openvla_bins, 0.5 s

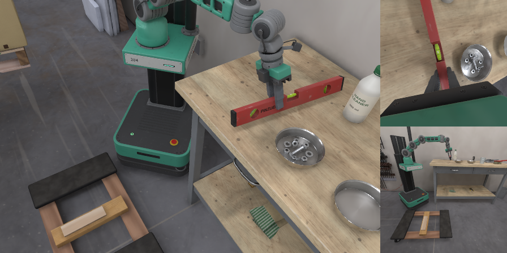R 281 -77 1008, 24 78 58, 42 45 -79, 22. Camera 1669, 4 -67 -74

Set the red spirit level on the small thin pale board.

51 131 93 132 175 183 2
